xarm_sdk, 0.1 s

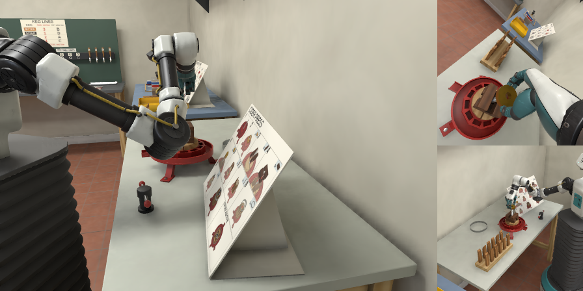R 482 -328 234, 0 -1 -100, 87 50 0, 48, tips 16 15 124, 24 78 125, 7 79 125, -10 43 56, -22 42 51. Base. Camera -504 -784 454, 90 29 -33, 31 -95 0
arm.set_servo_cartesian([482.2, -328.4, 233.8, -179.8, 0.6, 120.0])
arm.set_gripper_position(428)
arm.move_thumb(15.7, 15.2, 124.3)
arm.move_index(23.7, 77.8, 125.0)
arm.move_middle(6.5, 79.2, 125.2)
arm.move_ring(-9.9, 42.5, 55.7)
arm.move_little(-21.8, 41.5, 50.8)
base.move(0.0, 0.0, 0.0)

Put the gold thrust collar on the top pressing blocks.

arm.set_servo_cartesian([481.6, -325.7, 231.9, -179.7, 0.0, 120.4])
arm.set_gripper_position(299)
arm.move_thumb(17.1, 38.1, 119.5)
arm.move_index(22.4, 66.4, 123.2)
arm.move_middle(6.4, 66.1, 122.2)
arm.move_ring(-10.4, 42.1, 55.8)
arm.move_little(-21.4, 41.5, 50.7)
base.move(-0.1, -0.3, 0.0)
